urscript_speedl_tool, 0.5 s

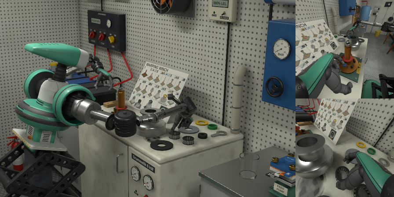R 141 734 1919, -43 88 19, 41 0 91, 71, tips 15 4 125, 24 90 126, 6 90 125, -10 40 65, -21 39 59. L -256 628 2271, -14 81 -58, -96 3 26, 44, tips 15 -7 120, 15 -87 121, 7 -43 74, -10 -40 66, -21 -40 59. Base. Camera 1595, 0 29 96, 100 0 0

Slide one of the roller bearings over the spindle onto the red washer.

speedl(in_tool([-0.012, -0.002, 0.021, 0.00, 0.00, 0.00]), a=5) # right
rq_move(59) # right
set_thumb([0.000, 0.000, 0.000]) # right
set_index([0.000, 0.000, 0.000]) # right
set_middle([0.000, 0.000, 0.000]) # right
set_ring([0.000, 0.000, 0.002]) # right
set_little([0.000, 0.000, 0.000]) # right
speedl(in_tool([-0.002, -0.001, 0.000, 0.00, 0.00, 0.00]), a=5) # left
rq_move(140) # left
set_thumb([0.000, 0.000, 0.000]) # left
set_index([0.000, 0.000, 0.000]) # left
set_middle([0.000, 0.000, 0.000]) # left
set_ring([0.000, 0.000, 0.000]) # left
set_little([0.002, 0.002, 0.002]) # left
set_base([0.000, 0.000, 0.000])
